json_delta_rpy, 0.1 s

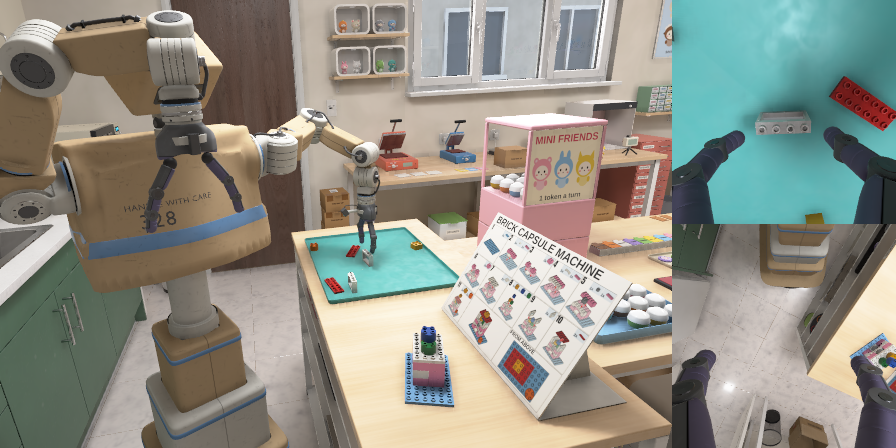R 342 -55 418, 0 0 -100, 0 100 0, 126, tips 0 -74 146, 0 74 147. L -19 614 74, -1 0 -100, -95 32 1, 76, tips 0 47 146, 0 -46 147. Base. Camera 1036 -278 629, -76 56 -33, 60 80 -4

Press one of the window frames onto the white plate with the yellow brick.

{"left": {"position": {"x": 0.8, "y": 0.0, "z": -7.2}, "rotation": {"roll": 0.2, "pitch": -0.3, "yaw": 0.0}, "grip": 0.61}}
